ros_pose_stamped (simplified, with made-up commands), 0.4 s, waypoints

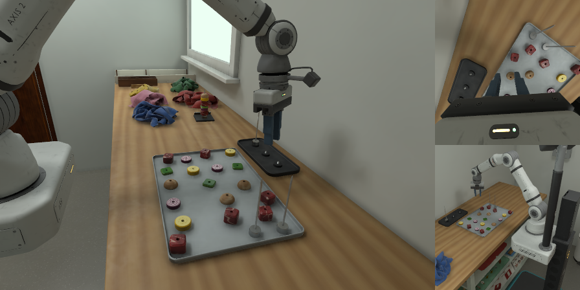R 659 -77 172, 7 -8 -99, -82 -57 -1, 30. Base. Camera 334 -575 412, 31 85 -42, 94 -33 4
pose: {position: {x: 0.6592, y: -0.0770, z: 0.1720}, orientation: {x: 0.885, y: -0.463, z: 0.047, w: 0.019}}
gripper: {position: 0.0300}
base: {forward: 0.0000, left: 0.0000, turn_left: 0.000}

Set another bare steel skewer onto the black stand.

pose: {position: {x: 0.6325, y: -0.2074, z: 0.1701}, orientation: {x: 0.886, y: -0.463, z: -0.001, w: -0.001}}
